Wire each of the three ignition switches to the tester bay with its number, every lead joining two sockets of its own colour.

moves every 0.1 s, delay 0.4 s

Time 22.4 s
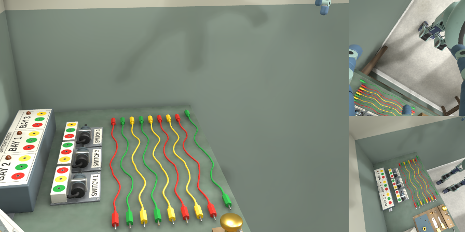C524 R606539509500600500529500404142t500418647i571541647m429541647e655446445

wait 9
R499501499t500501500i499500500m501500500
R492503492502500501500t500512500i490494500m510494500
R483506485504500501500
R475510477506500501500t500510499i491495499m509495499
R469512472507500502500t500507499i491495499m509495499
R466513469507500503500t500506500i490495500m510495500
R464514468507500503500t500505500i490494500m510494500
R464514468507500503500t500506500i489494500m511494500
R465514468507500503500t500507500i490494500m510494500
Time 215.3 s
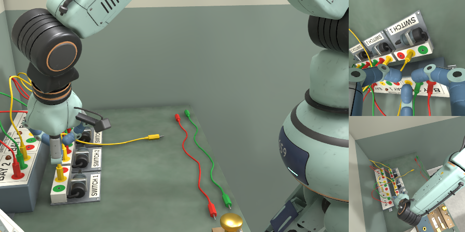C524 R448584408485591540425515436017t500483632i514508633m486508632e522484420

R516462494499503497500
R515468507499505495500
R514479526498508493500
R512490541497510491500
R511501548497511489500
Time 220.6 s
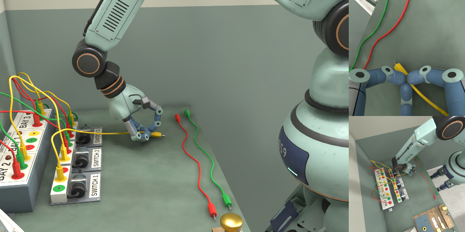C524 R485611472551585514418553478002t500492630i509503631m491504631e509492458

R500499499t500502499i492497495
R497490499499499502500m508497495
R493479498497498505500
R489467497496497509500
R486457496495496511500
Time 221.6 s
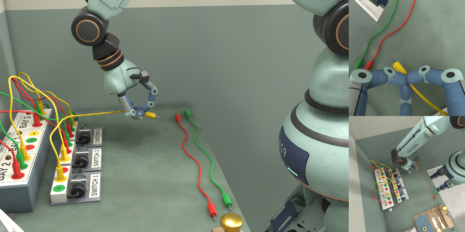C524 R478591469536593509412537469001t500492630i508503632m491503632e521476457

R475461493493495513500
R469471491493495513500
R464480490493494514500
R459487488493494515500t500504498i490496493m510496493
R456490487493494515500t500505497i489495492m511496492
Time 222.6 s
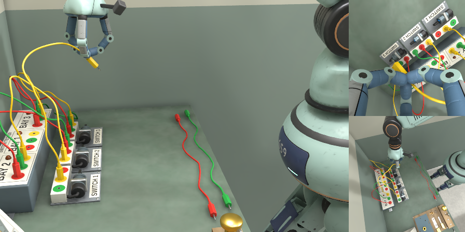C524 R447559459489599487416484448001t500493630i508503633m491503632e532465457

R474532487494495514500
R484540488494496512500
R491544490495496510500
R496544494497497507500
R498538497
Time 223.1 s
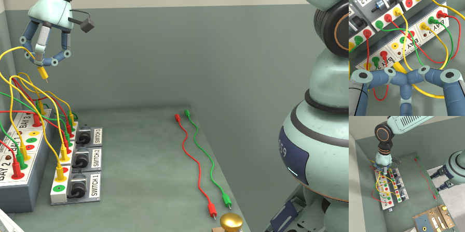C524 R424565451466589471431455444001t500493630i508503633m491503632e523474459

R500527499499500501500t500504498i490496493m510496493
R501519499t500503499i492497495m508497495
R501510500
hold
Ri491496494
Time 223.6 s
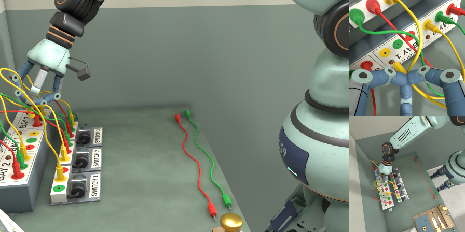C524 R420586447457582463440443444001t500493630i508503633m491503632e515483460

hold
hold
R500501500502500502500
R500501500504499504500
R500501500
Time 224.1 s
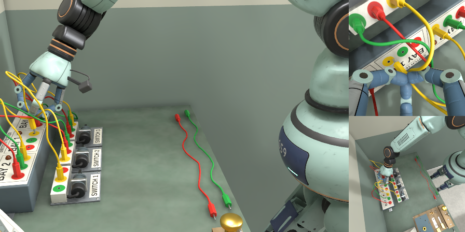C524 R420590447456582463440443444001t500493631i508503633m491503633e514484460

hold
hold
hold
R498500504499501499500
R496501507498501498500
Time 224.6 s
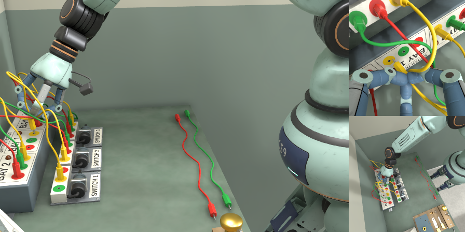C524 R420590447454582465443443442001t500493631i508503633m491503633e515483459

R495503506498500498500
R495504502
R495503500
R496503500
R499503500501500499500
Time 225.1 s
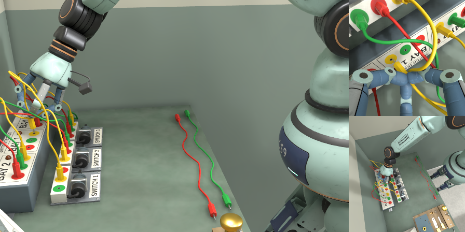C524 R419591449455582464441443443001t500493631i508503633m491503633e513485461

R501503500502500497500
R503502501505500494500t500503498m509496494
R504502502507500492500t500504498i490495493m510496493
R504503502506500493500t500505497i489494492m511495492
R503504502505500494500i488494491
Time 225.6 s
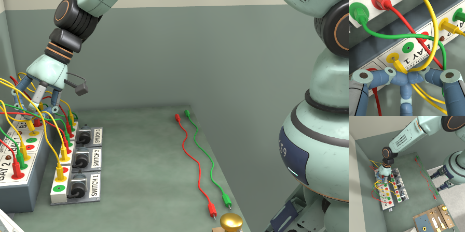C524 R417592449457583465440445443001t500493631i508504633m491504633e512487461

Rm512495492
hold
hold
hold
R500506500t500506496i487493490m513494491
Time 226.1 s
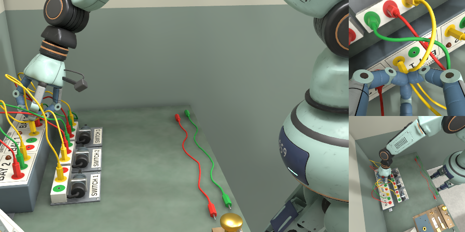C524 R419593450466590473435457438001t500494631i508504633m491503633e512488459

R500510499t500507495i486493489m514494489
R500512499
R500514499
R501514499
hold
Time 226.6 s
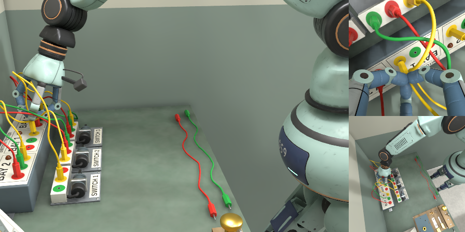C524 R419593450466590473435457438000t500494631i508504633m491504633e511488459

R499509500
hold
R499510501
hold
hold
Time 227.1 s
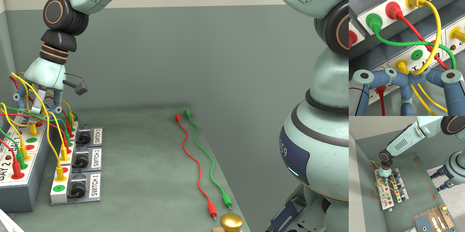C524 R419595450466590473435457438001t500494630i508505633m491505632e511489459

R499509500
hold
hold
R499504500m514492490
R499500500t500504498i488493492m512494492
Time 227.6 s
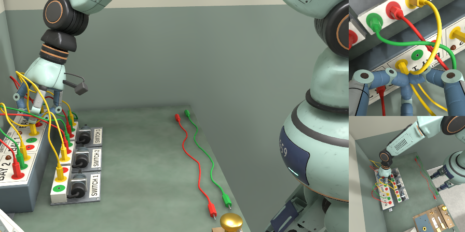C524 R419595450466590473435457438001t500495630i508505633m491505632e511489459

R499498500t500497500i496498496m504498496
R499496501t500491502i504503499m496503499
R502491502t500490502i506504500m494505500
R506483504i506505500m493506501
R511473508m496503501
R515466511i501501500m499501500
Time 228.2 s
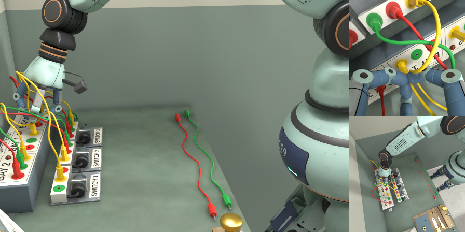C524 R419594450466590473434457438006t500488632i510505632m490505631e511489459

R517467512
R518472510
R522469511
R526463513
R530462510500499498500
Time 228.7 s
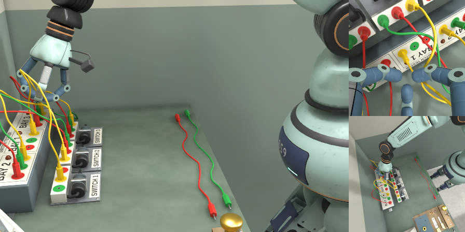C524 R426578455466590473435457438018t500483633i514508632m485509632e519478460

R532466505t500499500i501501500m499500500
R534475493499496496500
R536484482498493493500
R538491473497492492500
R539496468497492491500
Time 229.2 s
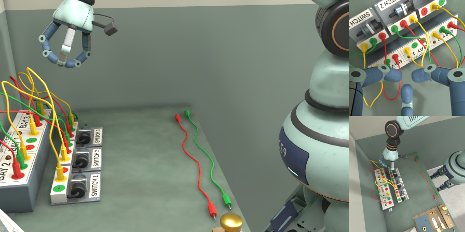C524 R440561460467591473434458437018t500483633i514508632m485509632e535463460

R539503466497491491500
R538511467497491491500
R536518468497491492500
R535523468497491492500
R535526469497492492500
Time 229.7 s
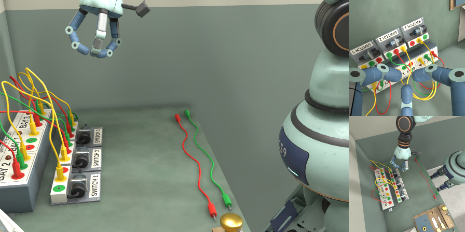C524 R461557447484593466439464430019t500482633i515509632m484509632e546456456

R535526470497492492500
R535526470497492492500
R535526470497492492500
R534526471497492492500
R534526471497492493500
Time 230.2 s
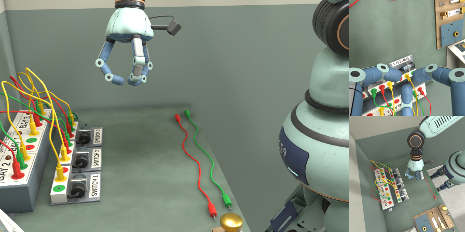C524 R484570428505592460446469422019t500482633i515509632m484509632e547456452

R532528472498493493500
R528529476498494494500
R526531478498494494500
R522529481498495495500
R518526484498496496500
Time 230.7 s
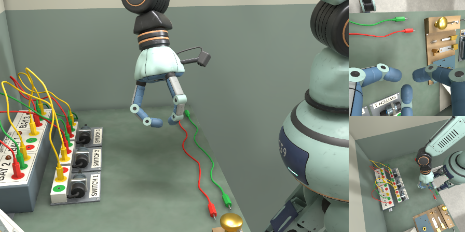C524 R502583414521589459453472416019t500482633i515509632m484509632e541459447

R514520488499497497500
R508511494
hold
hold
hold
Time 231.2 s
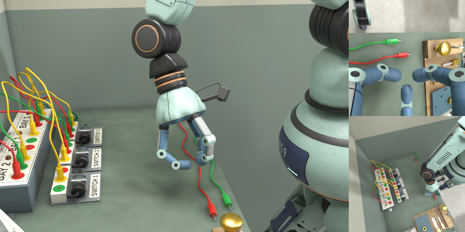C524 R513598404533585459458474413019t500482633i515509632m484509632e531467440

R504510493499499500500t500497500i503501500m497502500
R509520486499498500500
R513526483500498500500t500497500
R513527483500498500500
R510524487
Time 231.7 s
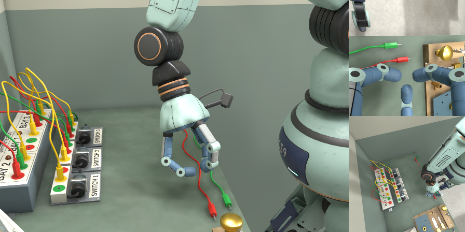C524 R515600403533585458459473413021t500482633i516509632m484509632e529469439

R505519493
R502513497
R500508499500501501500
R498504500500505501500
R497502501500510500500t500501500m501500500
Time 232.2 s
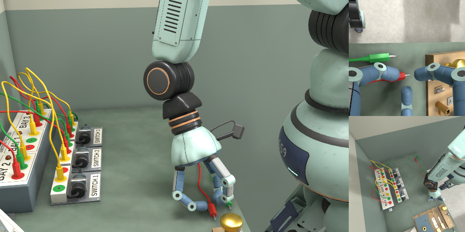C524 R520613396535584459461473412026t500479633i518510632m481511633e522478432

R495501502500514500500t500503499i497498499m503498499
R494500502500517500500t500503500i498499500m503498500
R494499502500518500500t500503499i497498499m503498499
R495500503500518500500t500499500i500500501m500500501
R496500503500518500500t500502499i497498499m503498499
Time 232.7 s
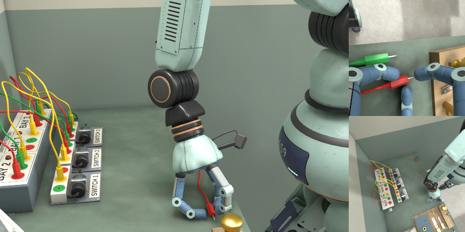C524 R519616396528585455450473418024t500480633i518510632m482510632e521479432

R496500503500517500500t500500501i500500501m500500501
R498500503500515500500
R499501503500512500500t500498501i502502501m497502501
R500501507500507500500t500498500
R501501511
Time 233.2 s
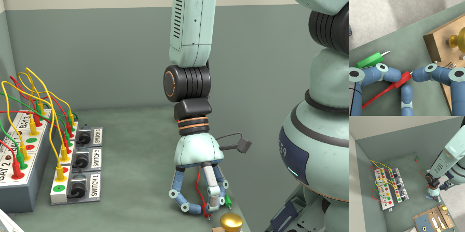C524 R516616397511585448423473442018t500482632i515508632m485508632e522477435

R500500508
hold
hold
Rt500502500i499499500m501499500
R500501501t500506500i495497500m505497500
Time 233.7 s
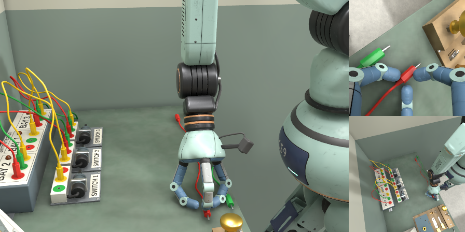C524 R515616400506585447418473449023t500480633i516510633m483510633e521477437

R501502501
Rt500505500i495497500m504497500
R500502500t500499500i500500499m505497500
R500503500m505497500
Rm505497500
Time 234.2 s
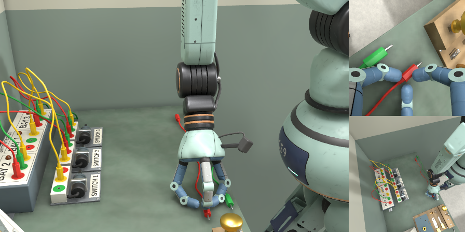C524 R515616401506585447419473448015t500485633i514509633m486508633e521477437

Rt500502499i497498499m502499498
Rt500504498i494496497m503498496
R500499500
R500494500i496497499
R500486499i498499500m503498498
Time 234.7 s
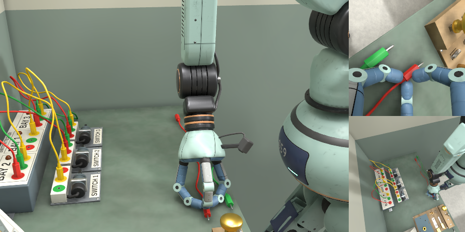C524 R516617401506585447418474448012t500485632i514508632m491505633e521477437

R500480500t500503499m504497498
R501485500t500502500i498499500m503498499
R500495500i498499499
Rt500502499i498499499m503497498
Rt500503498i497499498m504497496
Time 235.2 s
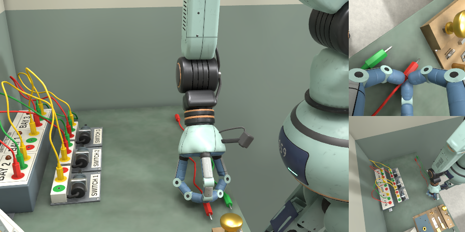C524 R516611401506585447419474448006t500488631i510505630m492505631e525473438

Rm505496496
R497498500501500501500m504496496
R487494498504498502500t500503499i500500501m504497497
R476489496508496504500i499499501
R467485494512494506500t500504498i498499500m505496496
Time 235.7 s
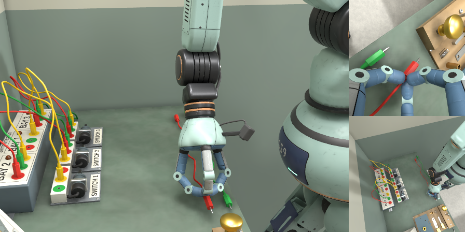C524 R516610401506585447419474448003t500488632i507504629m493505632e526472439

R460481493514493507500t500505497i497498498m507495495
R456480492514493508500
R454480492515493508500
R455480493515493508500i497499499
R456480493515493509500t500505497m508494494
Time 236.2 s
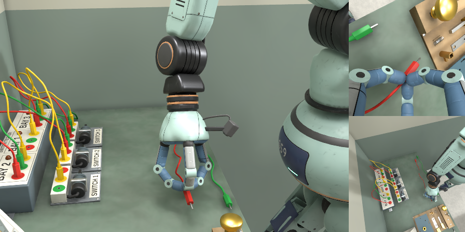C524 R502604398502592462426476438002t500489632i507504629m493505632e533467436

R455480493515493509500m507495495
R455481494515493508500t500506497i496498498m508494494
R457482495515493508500t500507496i495497497m509493492
R460483499515493509500i494497496m510493491
R465487509515493509500t500507495
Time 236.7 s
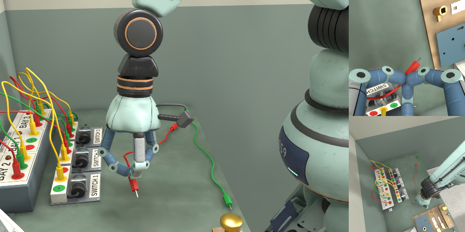C524 R476592394490599488439484423001t500490632i506503629m493505633e534467430

R472493522515493508500
R480499535515493508500
R484503545515493508500
R484506548515493508500
R484508545514493508500
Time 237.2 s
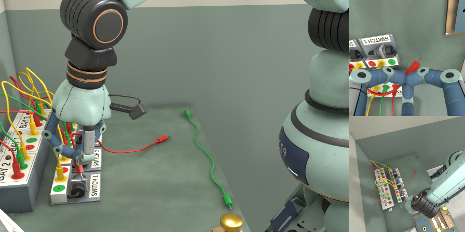C524 R455585398475596512451499413001t500490632i506503630m493506633e531472425

R485513540513494507500
R488519532510495505500
R493524520506497503500
R498526511504498501500
R500521504t500506497i496498498m509493494
